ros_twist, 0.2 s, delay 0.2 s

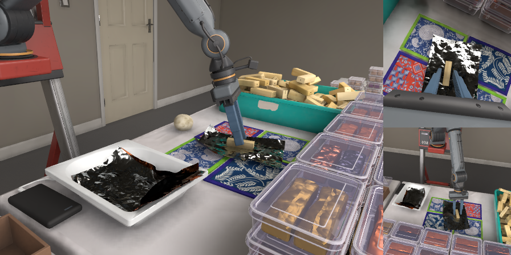R 707 280 32, 32 9 -94, 27 -96 0, 36. Camera 1018 -476 352, -50 79 -34, 84 55 4

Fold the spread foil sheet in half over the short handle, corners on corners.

twist: {linear: {x: 0.013, y: -0.166, z: 0.066}, angular: {x: 0.24, y: 0.28, z: -0.10}}
gripper: {position: 0.036}
